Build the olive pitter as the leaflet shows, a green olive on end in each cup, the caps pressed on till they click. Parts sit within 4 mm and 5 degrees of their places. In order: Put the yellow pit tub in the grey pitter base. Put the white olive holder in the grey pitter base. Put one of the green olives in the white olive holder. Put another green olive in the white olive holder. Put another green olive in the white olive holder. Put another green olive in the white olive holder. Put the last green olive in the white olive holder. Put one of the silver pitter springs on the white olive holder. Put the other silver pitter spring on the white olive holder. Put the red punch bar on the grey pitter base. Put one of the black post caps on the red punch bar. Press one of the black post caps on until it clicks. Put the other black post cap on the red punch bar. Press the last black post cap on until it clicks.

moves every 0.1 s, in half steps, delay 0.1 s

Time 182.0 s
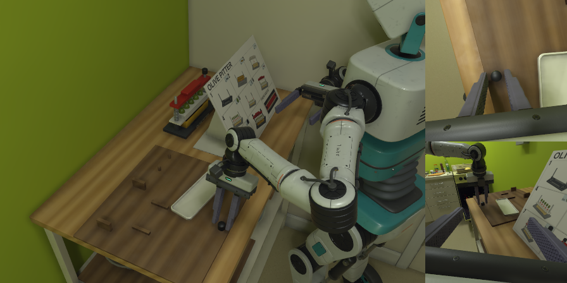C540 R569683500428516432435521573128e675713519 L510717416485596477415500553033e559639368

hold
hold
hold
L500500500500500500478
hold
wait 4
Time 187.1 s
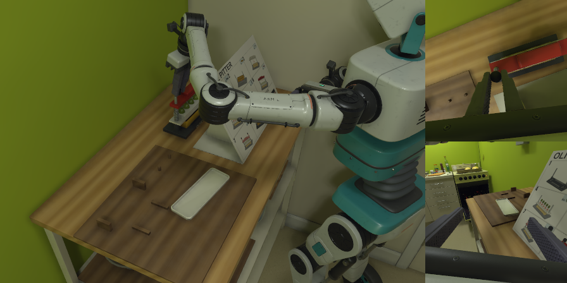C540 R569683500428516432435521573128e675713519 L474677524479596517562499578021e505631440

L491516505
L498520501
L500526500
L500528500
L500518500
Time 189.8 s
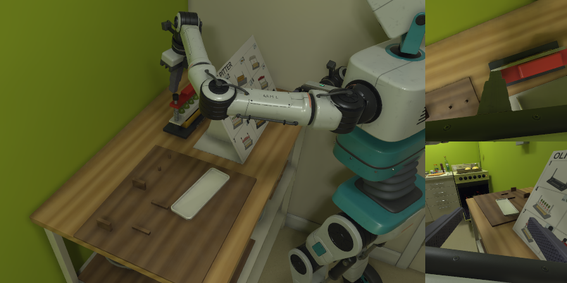C540 R569683500428516432435521573128e675713519 L470677527479596518563499578000e505631445

L500512500
L500518500
L498522501
L498526501
L496534501
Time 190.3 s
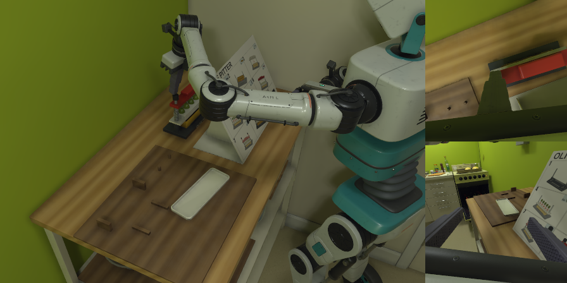C540 R569683500428516432435521573128e675713519 L470679527479596518562499578000e505631445

L496538501497500499500
L496538501
hold
hold
L498514501497500497540
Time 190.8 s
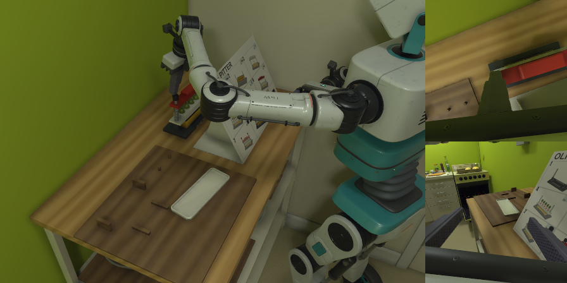C540 R570683500428516432435521573128e675713519 L470679527478596519562499578000e505632444

L499488498497500497540
L500462500500500500540
L506438498503502501540e503472497
L524426491507506506540
L541422483512510510522
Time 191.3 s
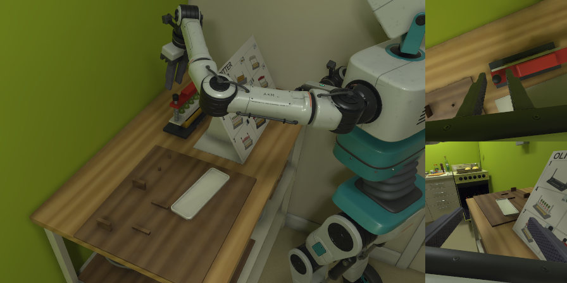C540 R569683500428516432435521573128e675713519 L470672527479596518563499578038e505628445

L557426475516514515500
L566436471518518519500
L563448474518516519500
L556456479516514515500
L543468484511512511500
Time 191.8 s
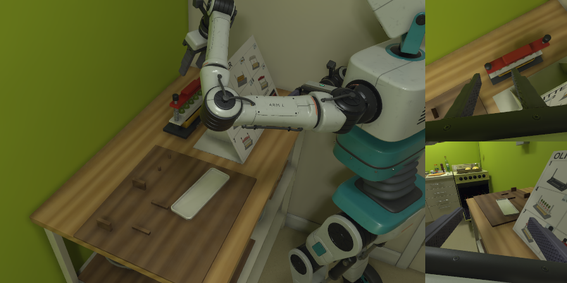C540 R569683500428516432435521573128e675713519 L487652520467587537574499568060e506627429

L530478489507508508500
L515490494503504503500
L504496499
L500500500
hold
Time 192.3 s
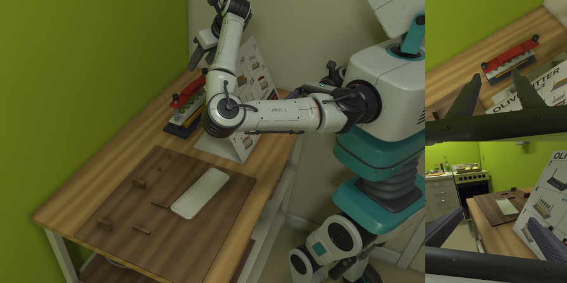C540 R569683500428516432435521573128e675713519 L492648518464583543577500564060e508627423

hold
hold
hold
hold
hold
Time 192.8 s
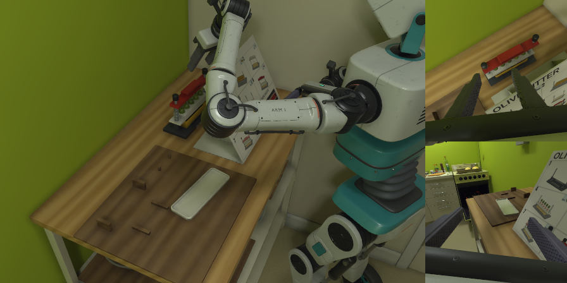C540 R569683500428516432435521573128e675713519 L492648518465583543577500564060e508627423

hold
hold
hold
hold
hold
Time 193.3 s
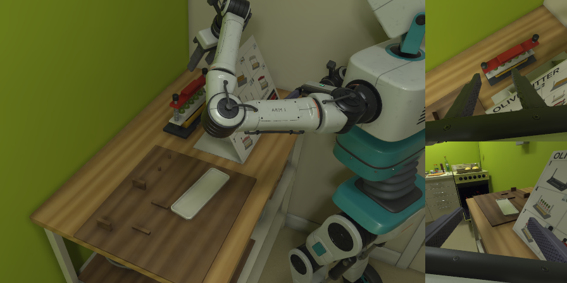C540 R569683500428516432435521573128e675713519 L492648518465583543577500564060e508627423

done
